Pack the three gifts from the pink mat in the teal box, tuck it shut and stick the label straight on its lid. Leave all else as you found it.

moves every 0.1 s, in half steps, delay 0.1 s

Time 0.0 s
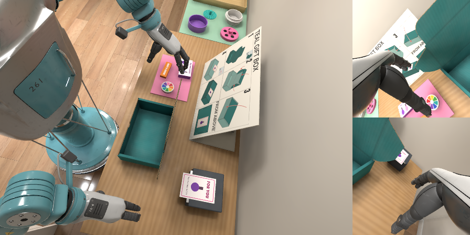C565 R476639246500600500596500473096t515488623i521606624m504606625e400630220 L506621352500600500404500527096t515512623i521394624m504394625e483591430

hold
B495497503
B485490509
B473482515
B468479518
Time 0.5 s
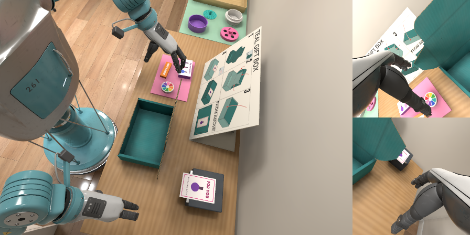C565 R474639246500600500597500475096t515488623i521606624m504606625e399630219 L501621353500600500403500525096t515512623i521394624m504394625e478591430

B471481517
B483488510
hold
hold
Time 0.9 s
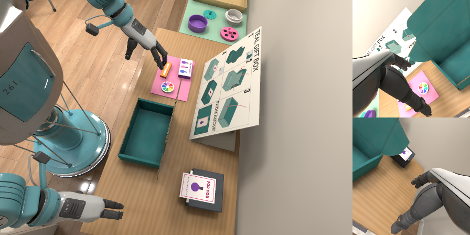C565 R464639246500600500598500479096t515488623i521606624m504606625e391630215 L488621354500600500402500521096t515512623i521394624m504394625e461591430

hold
hold
hold
hold
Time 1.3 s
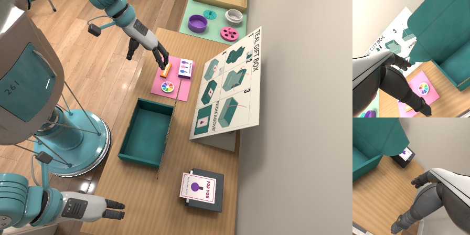C565 R465639246500600500598500479096t515488623i521606624m504606625e391630216 L489621354500600500402500521096t515512623i521394624m504394625e461591430

hold
hold
L525518524500498500500t500498501i500502501m500503500
L552538549t500496501i500505501m500505500
L566548562500496500500m500505500
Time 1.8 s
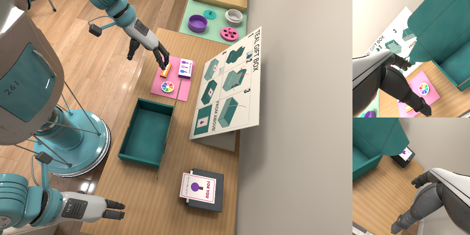C565 R465639246500600500598500479096t515488623i521606624m504606625e391630216 L491622355500600500402500521096t515512623i521395624m504394625e460592432

L564546561t500494501i500505500m500505500
L562546560500498500500t500494501i500503501m500501500
L562546560500496500500t500486502i500508501m500504500
L564546561t500498500i500502500m500501500
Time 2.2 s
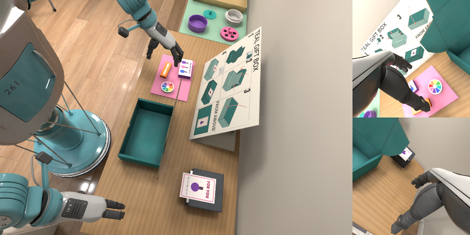C565 R465639246500600500598500479096t515488623i521606624m504606625e391630216 L505632368499600500402499519089t516505625i521401625m504400625e454597441

L565546559499496497500t500493501i500506500m500504500
L564546561t500506499i500496499m500501500e487508513
L562546560500496500500m500499500e494504506
L562546557m500499500
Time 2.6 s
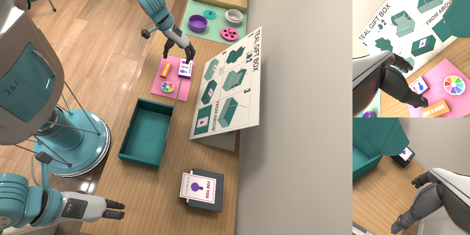C565 R465639246500600500598500479096t515488623i521606624m504606625e391630215 L518642381500600500401500517079t515498626i521406626m504403625e451600444

L554552550
L537564536501498498500
L519568518
L508546507
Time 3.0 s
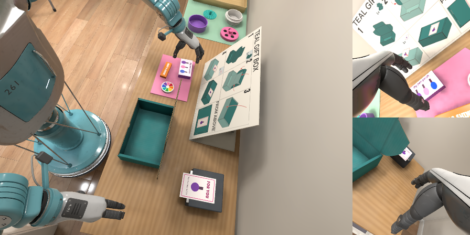C565 R466639246500600500598500479096t515488623i521606624m504606625e391630215 L530654392499600500401499515087t515504625i521402625m504402625e451603444

L502518501
hold
hold
L497518501t500499500i500503500m500503500
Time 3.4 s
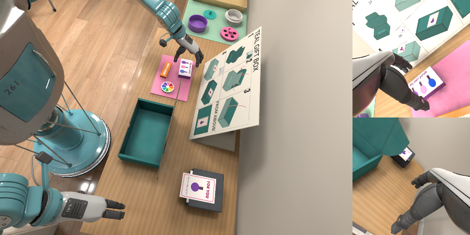C565 R465639246500600500598500479096t515488623i521606624m504606625e391630215 L531660392500600500401500514087t515504625i521402625m504402625e451605443

L497536501t500493500i500509500m500508500
L497546501t500489500i500512500m500512500
L500542500t500490499i500512500m500512500
L500528500t500491499i500512500m500512500
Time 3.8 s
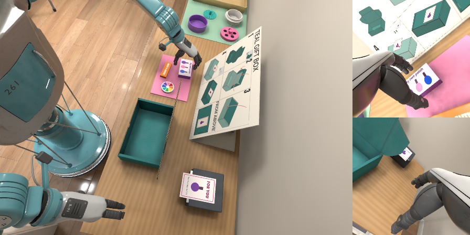C565 R466639246500600500598500479096t515488623i521606624m504606625e391630216 L530666393500600500401500514073t515498625i521411625m504410625e450608443

Lt500490500i500499500m500511500
Lt500495500i500496500m500505500
Lt500494500i500505500m500501500
Lt501480497i500517498m500506498
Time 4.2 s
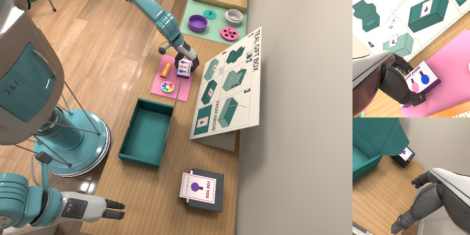C565 R465639246500600500598500479096t515488623i521606624m504606625e391630216 L530669393500600500401500514057t515489624i521415625m504420626e450609442

Lt502467493i499526496m500512497
Lt503463491i499524495m500514497
Lt503462490i499526494m500516496
hold
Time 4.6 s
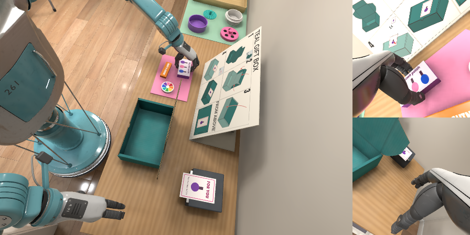C565 R466639246500600500598500479096t515488623i521606624m504606625e391630215 L530669393500600500401500514051t515487624i521421625m504421625e450609442

Lt502463491i500524495m501514497
Lt502467492i500522496m501513497
L498496499t502470494i500519497m501511498
L498474499t501474495i500516497m500510498
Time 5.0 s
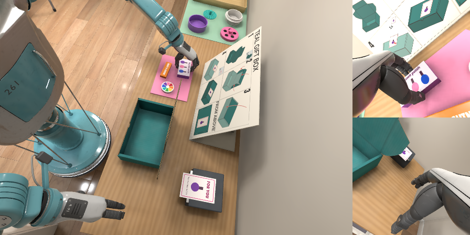C565 R466639246500600500598500479096t515488623i521606624m504606625e391630215 L530669393500600500401500514051t516487624i521422625m504421625e450609442

L495450492t501477496i499514498m500509498
L476444470t501479497i499513498m500508498
L457452447500502500500t501480497e502480504
L445464433500504500500t501479497
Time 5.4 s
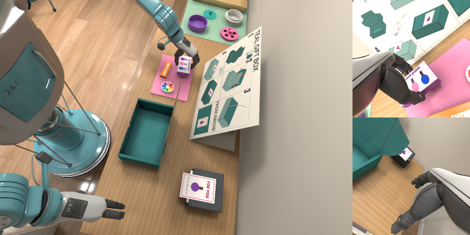C565 R466639246500600500598500479096t515488623i521606624m504606625e391630216 L528661390500600500401500514052t515488624i521421626m504421625e450607443

L439470427500504500500t501475496i500515498m500509498
L435472422499504502500t501472495i500518497m500510498
L436472420499504502500t502470494m500511498
L438472420500504500500
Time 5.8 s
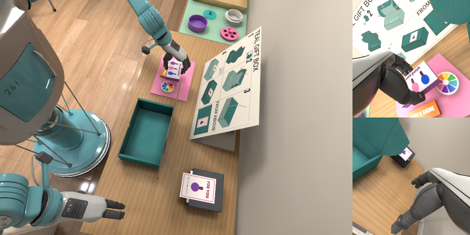C565 R466639246500600500598500479096t515488623i521606624m504606625e391630215 L515654375500600500401500517052t515488624i521422626m504421625e452605442

L438472420500504500500t502471494e530496462
L442476417499504502500t502472494e534496450
L451480411e538500436
L462486403502502501500t502473495i499517497m500510497
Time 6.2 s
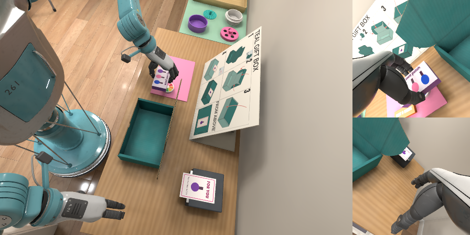C565 R465639246500600500598500479096t515488623i521606624m504606625e391630215 L502648357500600500402500520052t515488624i521422626m504421626e458605433

L473492400502502501500t502474495i499516497
L478496399
L483498399t501475496m501509498
L485510403i500515497e518504406
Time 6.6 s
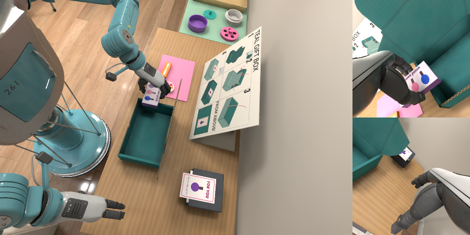C565 R466639246500600500598500479096t515488623i521606624m504606625e391630216 L495646336500600500402500521052t516488624i521421625m504421625e466607415

L488528414e510510420
L494554443e499524451
L499574474t501473495i500516497e492538479
L501578494t501471494m500510498e488540497
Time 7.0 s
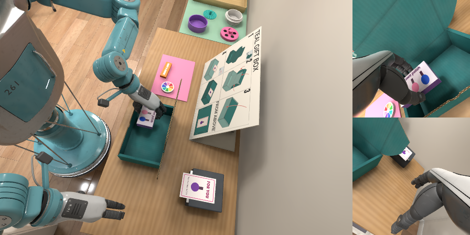C565 R466639246500600500598500479096t515488623i521606624m504606625e391630216 L493652319499600501402499521052t515488624i521422625m505421625e468609397

L503572499e489536503
L502556501e492526502
L500538500
L500518500
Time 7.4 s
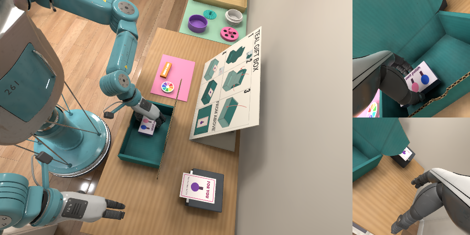C565 R466639246500600500598500479096t515488623i521606624m504606625e391630216 L493667318499600501402499521052t515488624i522422625m505421625e466617397

L500506500t502473495i499517497
hold
hold
Lt502480497i499512498m500508498
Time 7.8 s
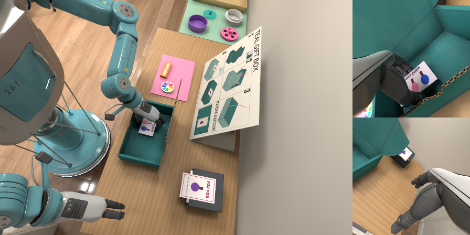C565 R466639246500600500598500479096t515488623i521606624m504606625e391630215 L493670318500600500402500521052t515488624i521422625m504421625e465618397

L500502500t501493500i500504500m500503500
Lt500501500i500499500m500499500
Lt499501500i500499500
L500498500t499501500i500498500m500498500
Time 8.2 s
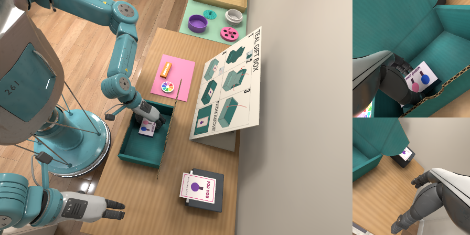C565 R466639246500600500598500479096t515488623i521606624m504606625e391630215 L493670318500600500402500521054t516490625i521421625m504420626e465618397

L500490500t500501500i500498500m500498500
L496464502t500504500i500495500m500494500
L494434503t500509500i500490500m500490500
L490410508t500513500i500486500m500486500e514456508
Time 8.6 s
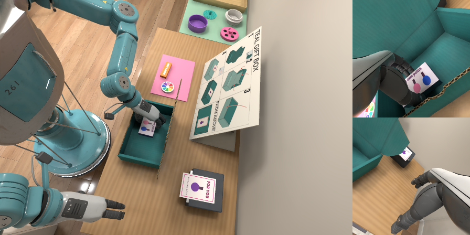C565 R466639246500600500598500479096t515488623i521606624m504606625e391630215 L493667318500600500402500521060t515492625i521417625m504417626e466617397

L491402520500500500500i500488500m500488500e513448517
L499418548
L508446577
L517476598
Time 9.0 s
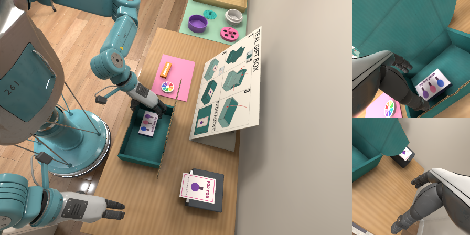C565 R465639246500600500598500479096t515488623i521606624m504606625e391630216 L491648323500600500402500521087t515504624i521403626m504402626e468608402

L523496606
L530514606e465494602
L536526600e461496593
L545540589e461504574
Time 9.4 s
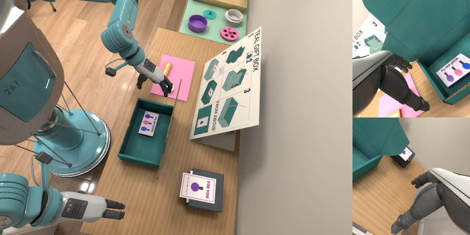C565 R466639246500600500598500479096t515488623i521606624m504606625e391630216 L496646345500600500402500521088t515505624i521402626m504402626e463606423

L550554576e465512556
L548566561e471516537
L538568546
L521544527
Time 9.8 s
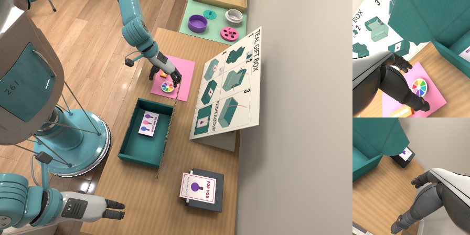C565 R465639246500600500598500479096t515488623i521606624m504606625e391630216 L506657361500600500402500521088t515505624i521402626m504402626e456608436

L508516510
hold
hold
L498514499t500498500i500502500m500502500
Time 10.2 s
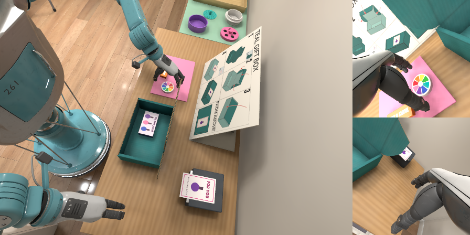C565 R465639246500600500598500479096t515488623i521606624m504606625e391630216 L509663365500600500402500521088t515505624i521402626m504402626e454610437

L498528499t500492500i500508500m500507500
L500534500t500489500i500511500m500511500
L500530500t500489500i500511500m500511500
L500520500t500489500i500511500m500512500
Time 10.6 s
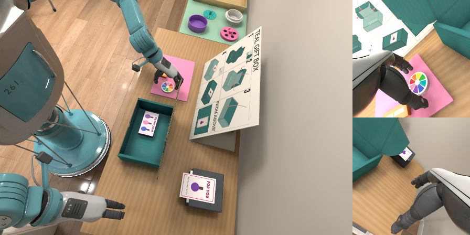C565 R466639246500600500598500479096t515488623i521606624m504606625e391630216 L509667365500600500402500521074t515498625i521410626m504408626e454612437

Lt500489500i500511500m500512500
Lt500491500i500497500m500505500
Lt500502500i500499500
Lt501489499i500509499m500504499
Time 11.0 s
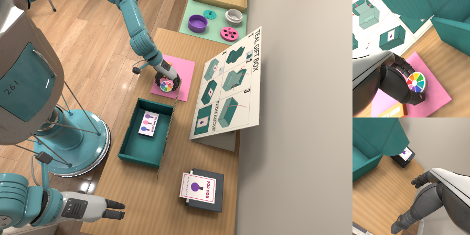C565 R466639246500600500598500479096t515488623i521606624m504606625e391630216 L509670365500600500402500521053t515487625i521419626m504420626e454613436

Lt501475495i499521497m500511497
Lt503463490i499525494m500514496
Lt502465491i499523495
Li499524495m501514497
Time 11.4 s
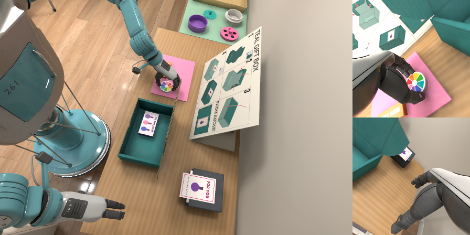C565 R466639246500600500598500479096t515488623i521606624m504606625e391630216 L509670365500600500402500521049t515485624i521422625m504421625e454613436

Lt502470493i499521496
Lt501474495i500518497m501511498
L500498500t501480496i500514498m500509498
L499474497t500484498i500511499m500507499
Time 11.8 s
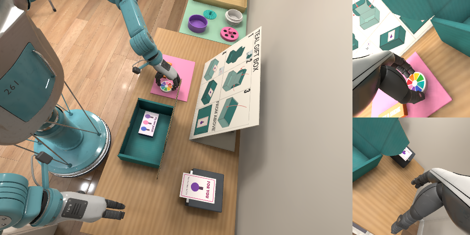C565 R465639246500600500598500479096t515488623i521606624m504606625e391630216 L509670365500600500402500521049t515486625i521422625m504422625e454613436

L495448492t500488498i499508499m500506499
L482434475t500489499i499507499m500505499
L466434455t501489499i499506499e523478476
L458438438t501485498i499508499e531480463
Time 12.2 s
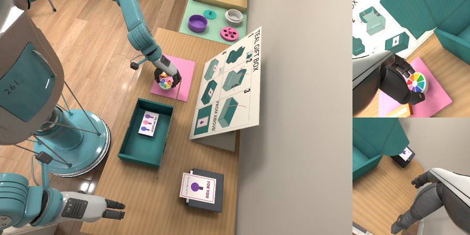C565 R465639246500600500598500479096t515488623i521606624m504606625e391630216 L507661363500600500402500521050t515487625i521423626m504422626e455610436

L455444427t501480497i499511498m501507498e535484449
L459456416t501479496i500512498e539490430
L464468407t501479497
L471484399
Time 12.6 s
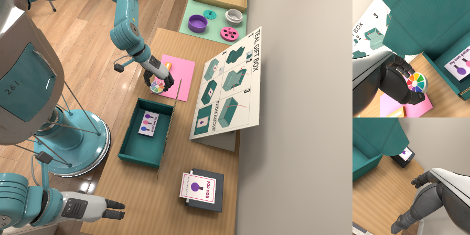C565 R465639246500600500598500479096t515488623i521606624m504606625e391630216 L498649347500600500402500521049t515487624i521423625m504423625e462607425

L478490396
L480496396
L482498397t500511501i500492501m500496501e514496397
L483500399e506492399
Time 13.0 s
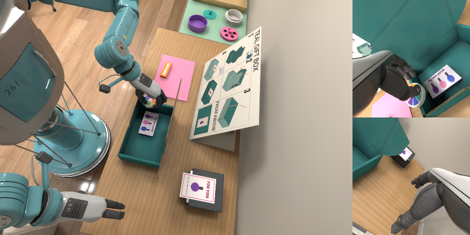C565 R466639246500600500598500478096t515488623i521606624m504606625e391630215 L493646326500600500402500521022t516468622i521434624m505429624e468608404

L489498436t499513502
hold
L500500500
hold
